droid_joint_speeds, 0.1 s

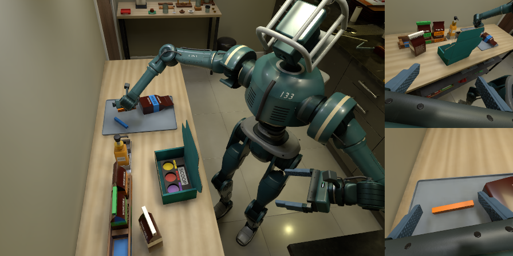R joints 80 68 -121 67 -125 79 131, 351 -695 74, -30 -71 -63, -92 39 0, 110. L joints 1 61 25 127 -64 79 -34, 356 243 351, 29 -81 -51, -94 -34 0, 110. Torso joints 486. Base. Camera 850 321 997, -50 -49 -72, -73 68 5

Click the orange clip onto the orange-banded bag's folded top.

[-0.28, -0.16, 0.00, -0.33, 0.09, -0.27, 0.03, 0.00, -0.01, -0.01, 0.02, 0.00, 0.00, 0.01, 0.00, 0.00, 0.000, 0.000, 0.000, 0.00]
